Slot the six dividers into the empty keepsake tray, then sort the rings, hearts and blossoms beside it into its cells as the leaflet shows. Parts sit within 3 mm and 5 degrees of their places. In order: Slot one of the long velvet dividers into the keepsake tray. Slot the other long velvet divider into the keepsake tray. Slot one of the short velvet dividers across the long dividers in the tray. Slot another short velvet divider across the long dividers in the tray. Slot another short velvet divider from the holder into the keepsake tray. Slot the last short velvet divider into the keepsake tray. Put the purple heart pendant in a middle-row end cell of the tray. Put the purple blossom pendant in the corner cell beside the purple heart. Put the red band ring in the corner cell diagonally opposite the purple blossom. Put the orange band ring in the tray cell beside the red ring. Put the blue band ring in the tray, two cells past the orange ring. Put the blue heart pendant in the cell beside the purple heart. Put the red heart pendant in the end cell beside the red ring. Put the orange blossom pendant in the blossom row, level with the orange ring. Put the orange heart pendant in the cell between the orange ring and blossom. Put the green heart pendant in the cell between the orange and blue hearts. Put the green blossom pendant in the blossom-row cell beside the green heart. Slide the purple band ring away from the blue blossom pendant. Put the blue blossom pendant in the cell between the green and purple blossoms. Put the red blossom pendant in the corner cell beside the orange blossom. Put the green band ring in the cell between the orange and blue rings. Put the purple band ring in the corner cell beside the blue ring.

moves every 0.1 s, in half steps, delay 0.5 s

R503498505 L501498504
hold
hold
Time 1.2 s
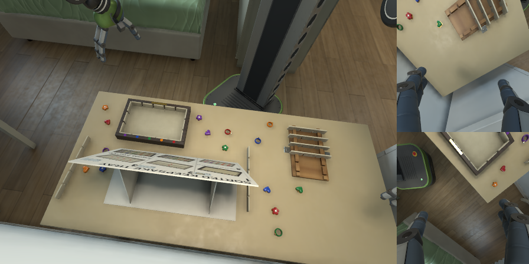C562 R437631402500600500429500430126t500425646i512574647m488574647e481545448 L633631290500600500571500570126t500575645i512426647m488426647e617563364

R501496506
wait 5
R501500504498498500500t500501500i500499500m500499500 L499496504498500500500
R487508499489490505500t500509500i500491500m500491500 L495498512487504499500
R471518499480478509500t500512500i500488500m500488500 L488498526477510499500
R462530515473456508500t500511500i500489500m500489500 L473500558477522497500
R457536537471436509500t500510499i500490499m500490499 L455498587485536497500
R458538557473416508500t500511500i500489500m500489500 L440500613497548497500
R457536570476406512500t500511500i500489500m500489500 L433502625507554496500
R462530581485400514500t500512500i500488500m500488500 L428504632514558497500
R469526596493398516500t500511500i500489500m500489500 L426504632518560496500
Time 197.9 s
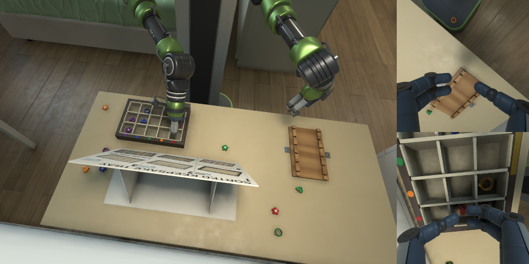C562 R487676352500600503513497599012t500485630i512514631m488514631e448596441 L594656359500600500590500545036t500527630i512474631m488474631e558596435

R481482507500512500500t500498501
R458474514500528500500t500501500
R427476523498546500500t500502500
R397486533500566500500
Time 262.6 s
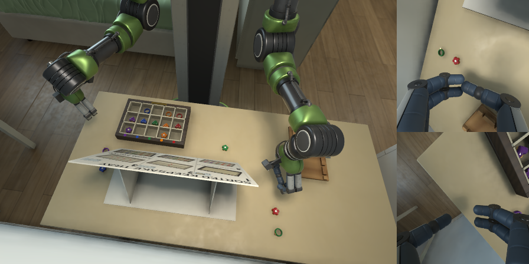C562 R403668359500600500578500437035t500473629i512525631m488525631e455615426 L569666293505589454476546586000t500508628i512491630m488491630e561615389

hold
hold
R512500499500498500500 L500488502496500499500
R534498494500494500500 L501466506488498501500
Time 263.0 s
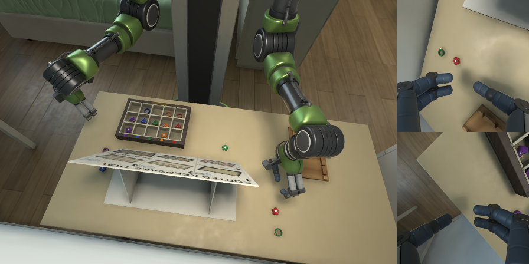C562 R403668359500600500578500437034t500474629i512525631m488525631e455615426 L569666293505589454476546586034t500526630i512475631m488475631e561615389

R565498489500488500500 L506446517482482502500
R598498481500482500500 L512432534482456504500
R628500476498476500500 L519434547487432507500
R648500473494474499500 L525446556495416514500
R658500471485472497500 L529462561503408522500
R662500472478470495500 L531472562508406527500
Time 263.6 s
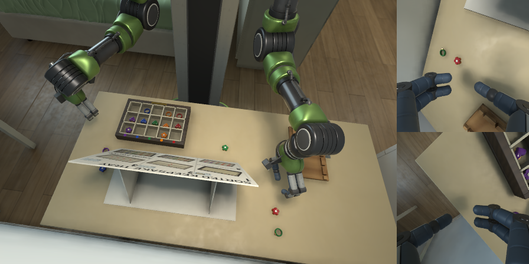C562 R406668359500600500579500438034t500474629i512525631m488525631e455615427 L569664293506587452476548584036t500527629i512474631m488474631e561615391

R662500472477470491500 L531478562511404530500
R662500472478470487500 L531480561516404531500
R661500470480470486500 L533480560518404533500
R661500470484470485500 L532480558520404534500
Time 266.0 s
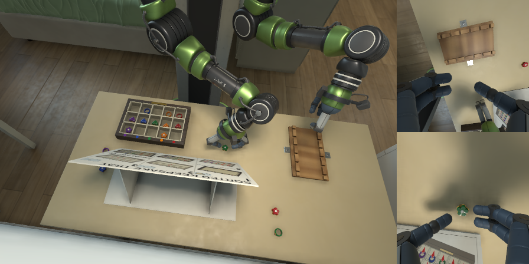C562 R530679332500600500599500513034t500474629i512525631m488525631e482606389 L592641338500600500460500408036t500527629i512474631m488474631e548614417

hold
hold
L496498501
R496498501
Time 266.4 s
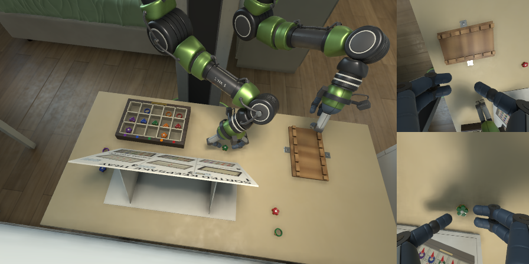C562 R531679332500600500599500513034t500474629i512525631m488525631e482606388 L593641338500600500460500408036t500527629i512474631m488474631e548614417

hold
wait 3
R498508500500504500500t500505500i500495500m500495500 L499500502
R498516499500506500500
R498520499t500505500i500495500m500495500
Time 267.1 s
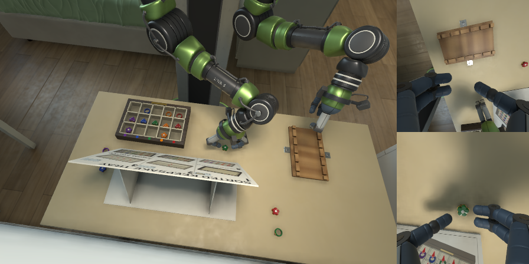C562 R530679332500600500599500513034t500474629i512525631m488525631e482606388 L592641338500600500460500408036t500527629i512474631m488474631e548614417

R498518500t500505500i500495500m500495500 L499498502
R499514502t500505500i500495500m500495500
R499510502t500505500i500495500m500495500
Rt500505500i500495500m500495500
Rt500505500i500495500m500495500
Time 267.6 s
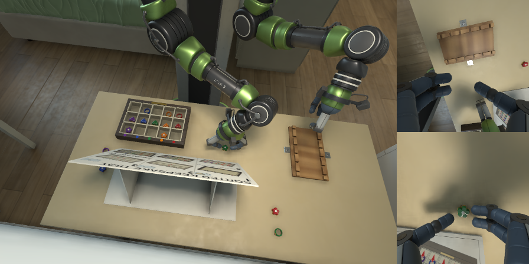C562 R530681332500600500599500511026t500478629i512521631m488521631e483605388 L592641338500600500460500408036t500527629i512474631m488474631e548614417

Rt500500501i500499500m500495500
Rt500501499i500499499m500499499
Rt500503497i500497498m500498498
Rt500504497
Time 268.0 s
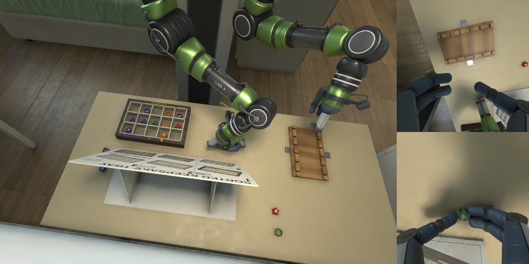C562 R530683332500600500599500510015t500483629i512516631m488516631e483605387 L592641338500600500460500408036t500527629i512474631m488474631e548614417

Ri500498499
Rt500502499
hold
hold
hold
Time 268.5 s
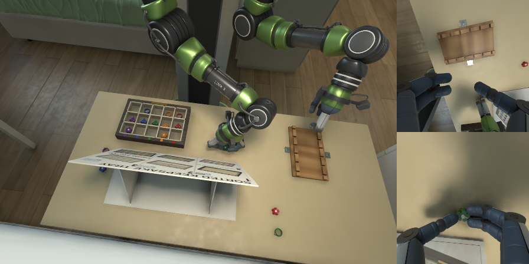C562 R530683332500600500599500510013t500485630i512515631m488514631e483605387 L592641338500600500460500408036t500527629i512474631m488474631e548614417

R499498504
hold
hold
hold
R499494502499500496500
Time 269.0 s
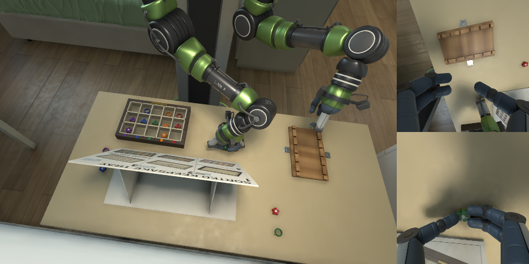C562 R530683332500600500599500510012t500485629i512515631m488514631e483605387 L592641338500600500460500408036t500527629i512474631m488474631e548614417

R497488503496504491500
R491480504492516483500
R485474506489532478500
R477476507485554473500
R469482509482572469500
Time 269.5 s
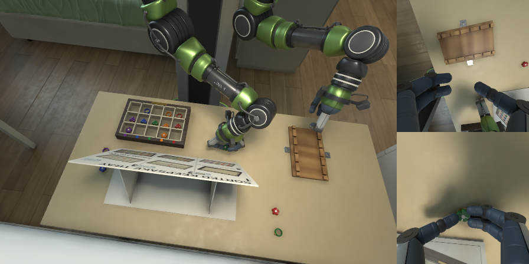C562 R530683332500600500599500510012t500485629i512515631m488514631e483605387 L592641338500600500460500408036t500527629i512474631m488474631e548614417

R465490510486588466500
R463494511494594466500
R463496509503598469500
R463498509508598473500
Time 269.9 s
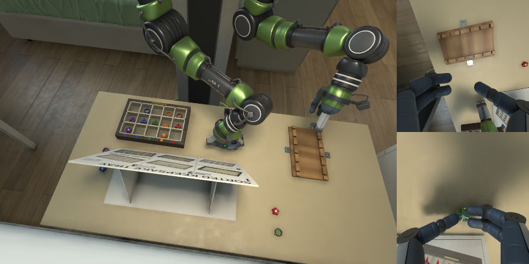C562 R529680333508600495600492502012t500485629i512515631m488514631e478608391 L592641338500600500460500408036t500527629i512474631m488474631e548614417

R463498509516600480500t500502500i500497498m500497498
R465498508521600485500i500496498
R465498506527600492500
R466498506531600499500t500503499
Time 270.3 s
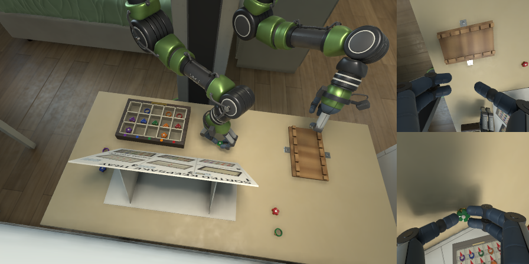C562 R524678334521596479585472456012t500485629i512515631m488514631e467613398 L592641338500600500460500408036t500527629i512474631m488474631e548614417

R466496506532600507500
R466496504533600511500
R466494506529602510500
R465492506522604507500
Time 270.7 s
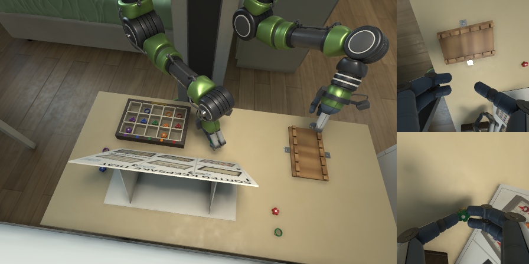C562 R519678335520594473547467418012t500485629i512515631m488514631e460614402 L592641338500600500460500408036t500527629i512474631m488474631e548614417

R463488509511606504500
R461484509505606503500
R461482509499606502500
R457480510499608502500
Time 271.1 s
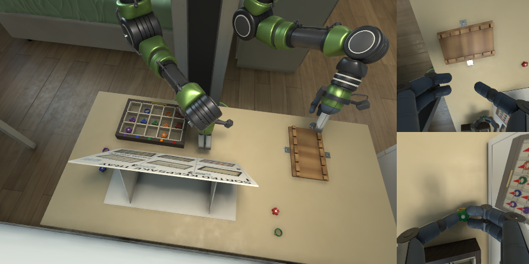C562 R512677336504599485481486403012t500485630i512514631m488514630e460614400 L592641338500600500460500408036t500527629i512474631m488474631e548614417

R445478511499608502500
R427480513499606502500
R397482518499596502500
R370488525499584502500
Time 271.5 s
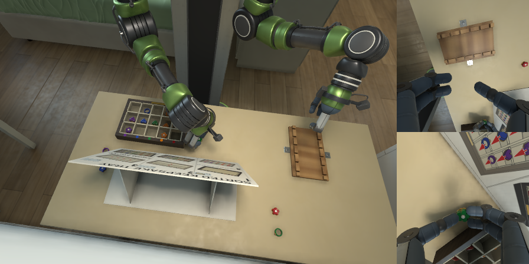C562 R505676337495600496426493433012t500485630i512514631m488514630e455615404 L592641338500600500460500408036t500527629i512474631m488474631e548614417

R360494527499564502500
R369502527499546502500
R398512522499528502500
R431520514501516504500
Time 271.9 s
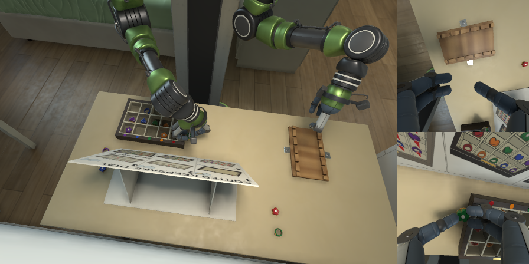C562 R496672339491600500401491493012t500485629i512514631m488514630e449616416 L592641338500600500460500408036t500527629i512474631m488474631e548614417

R465516506
R484508504500502502500
hold
R499500502
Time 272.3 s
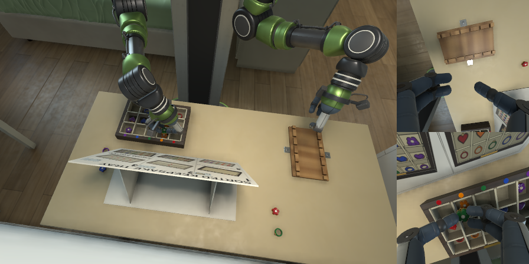C562 R473671343492600504407491536012t500485629i512514631m488514630e447614432 L592641338500600500460500408036t500527629i512474631m488474631e548614417

R499500502499500502500
hold
hold
R500500500
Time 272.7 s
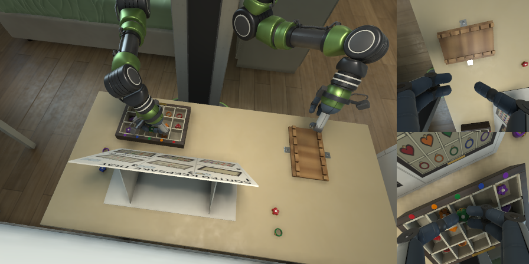C562 R464673344492600505410490543012t500485629i512514631m488514630e449613436 L592641338500600500460500408036t500527629i512474631m488474631e548614417

hold
hold
hold
hold
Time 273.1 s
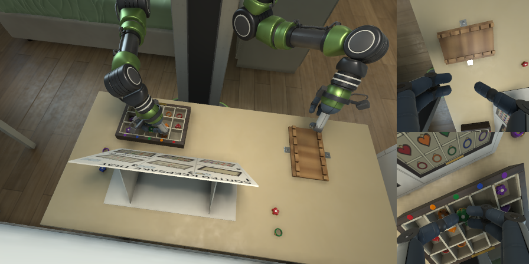C562 R464673345491599504410490543012t500485629i512514631m488514630e448613436 L592641338500600500460500408036t500527629i512474631m488474631e548614417

hold
R502500500
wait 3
R500506502
R500512502501500498500
R500512502
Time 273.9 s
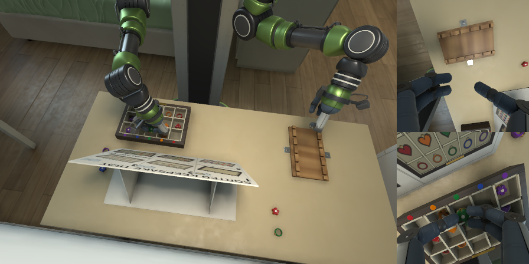C562 R464673344491599504410490543012t500485630i512514631m488514630e448613436 L592641338500600500460500408036t500527629i512474631m488474631e548614417

hold
hold
hold
Rt500502499i500498499m500499499
Rt500500501i500499500m500499500
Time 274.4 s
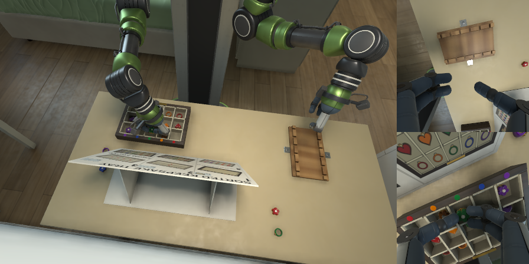C562 R464675344491599504410490543012t500485629i512514631m488514630e448613436 L592641338500600500460500408036t500527629i512474631m488474631e548614417

Rt500498500i500502500m500502500
Rt500497500i500503500m500503500
Rt500495500i500504500m500504500
Rt500490501i500508500m500508500
Rt500486501i500509500m500509500
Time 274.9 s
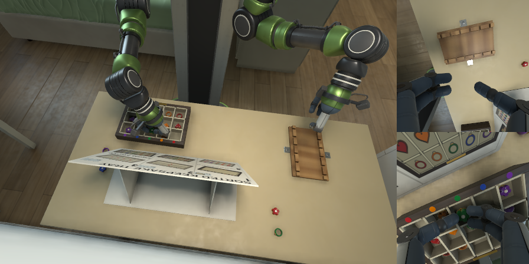C562 R464675344492600505410490543012t500485629i512514631m488514630e449613435 L592641338500600500460500408036t500527629i512474631m488474631e548614417

Rt500485501
Rt500487501
Rt500493501
R500490500t500502500
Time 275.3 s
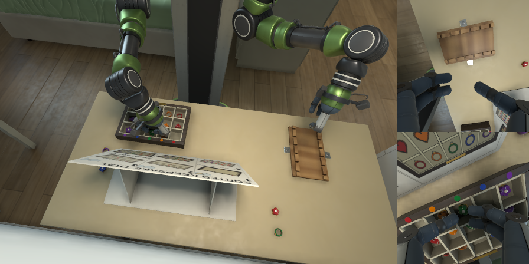C562 R464675344492600505410490543016t500484629i512517631m488517631e449613435 L592641338500600500460500408036t500527629i512474631m488474631e548614417

R498470500t500505500
R495442503500506500500
R485414506500512500500
R460408514498532499500
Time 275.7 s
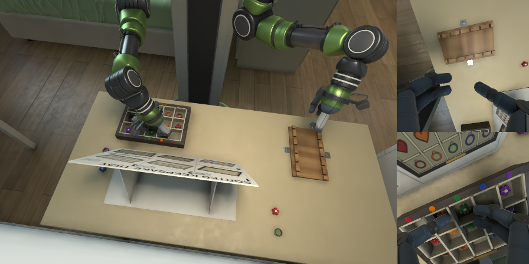C562 R464675344492600505410491543038t500470629i512525631m488525631e449613435 L592641338500600500460500408036t500527629i512474631m488474631e548614417

R427424521497558497500
R399452518495582495500
R385478499495594495500
R383494466493594497500
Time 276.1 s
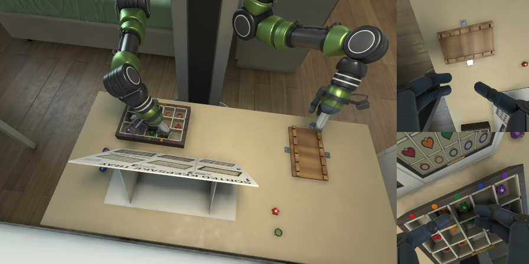C562 R464671344492600505411490544037t500472629i512526631m488526631e449613436 L592641338500600500460500408036t500527629i512474631m488474631e548614417

R385502431494592499500
R396522409494582499500
R410550406494572501500
R433580425494554501500
